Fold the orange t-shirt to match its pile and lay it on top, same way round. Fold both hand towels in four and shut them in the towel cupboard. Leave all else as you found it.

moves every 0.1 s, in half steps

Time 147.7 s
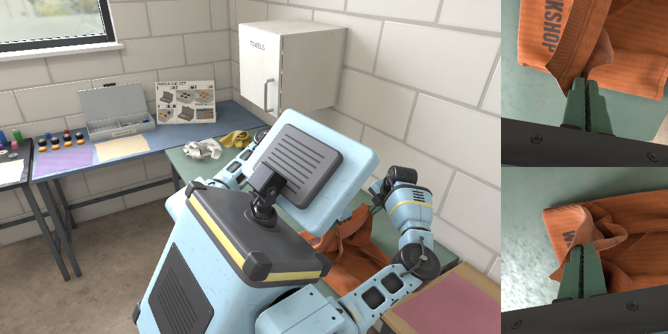C531 R609688484487592537547538420002e599658390 L566689462506598520549514414003e514634511

R485500531502494501500 L489500521500494500500e483494513 B496499485
R489500526500494500500 L490498520502494501500 B497499487
R488500523 L494498518502494501500 B497499489
R491500520501498498500 L495500516 B498499491
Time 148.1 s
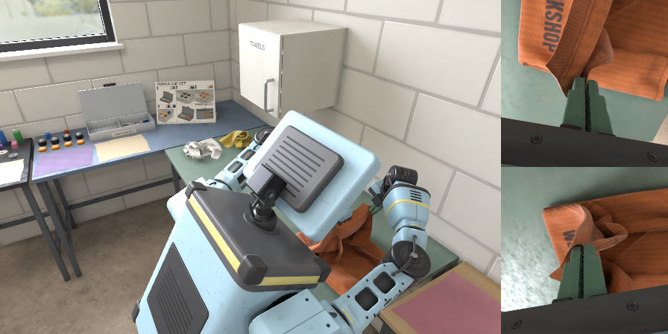C531 R608689483487592537546539420002e593657391 L566688461506598520550515415003e515633511

R494500515501498498500 L494500510500498500500 B498499493
R497498510500498500500 L496500507 B499499495
R497500505 L498500504500498500500 B499500497
R498500504 L501500503
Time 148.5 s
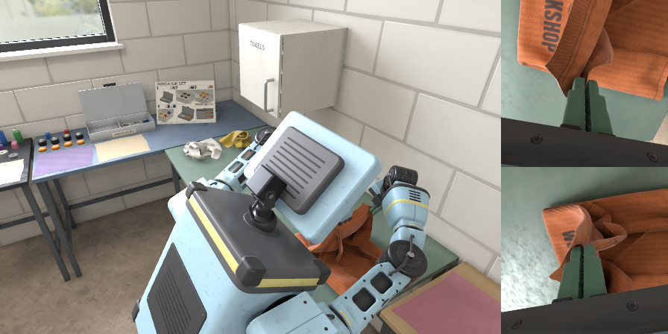C531 R609688483488592538546539420002e591656391 L566688461506598520550515414003e515633511

hold
hold
hold
hold
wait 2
